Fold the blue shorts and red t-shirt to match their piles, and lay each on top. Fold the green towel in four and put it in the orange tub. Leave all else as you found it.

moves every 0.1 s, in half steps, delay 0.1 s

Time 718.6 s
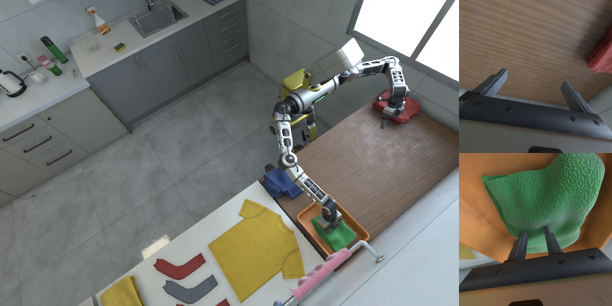C559 R590828307519593467588500548034e536759381 L694789449515597479583500556109e703752529

R500450500
R500468500
R500488500
hold
hold
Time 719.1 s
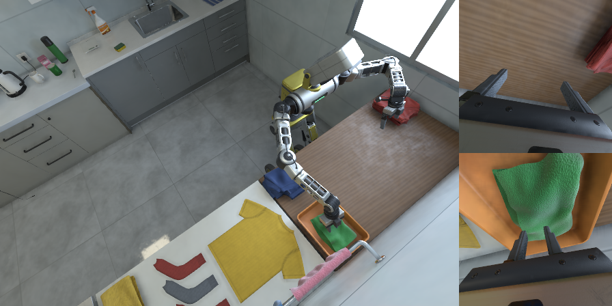C559 R590817308519593467588500548034e534754380 L694789449515597478583500556109e703753529

R504500510501500501500
R507502521506500503496
R511502531507500504500
R514500537507500504496
R514500540508500506500
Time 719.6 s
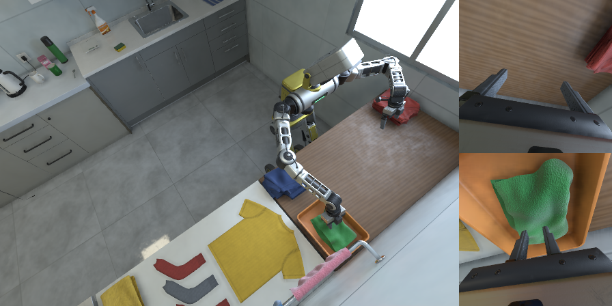C559 R591817311517594470588500548030e534753380 L693789449515597479583500556109e703753529

R516500541508500506497
R517502540508498506500
R514502534507498504500
R511500528506500503500
R509502523506500503500
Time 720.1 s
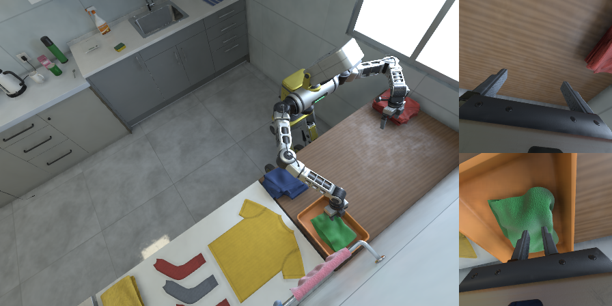C559 R596817323512597477587500549025e534751380 L694789449515597479583500556109e703753529

R504516513
R501530504
R500536500
R500534500
R500530500
